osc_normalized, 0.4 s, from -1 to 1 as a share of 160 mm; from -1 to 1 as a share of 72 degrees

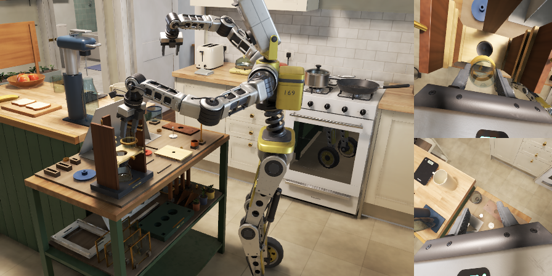R 558 -207 451, 25 -51 -82, -90 -44 0, 60. L 534 435 257, 24 -9 -97, -31 -95 1, 53. Base. Camera -42 1710 804, 19 -90 -38, -98 -21 1

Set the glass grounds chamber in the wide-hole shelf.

[0.000, 0.000, 0.000, 0.000, 0.000, 0.000, -0.10, 0.251, -0.081, -0.131, -0.004, 0.004, 0.000, 0.22, 0.000, 0.000, 0.000]
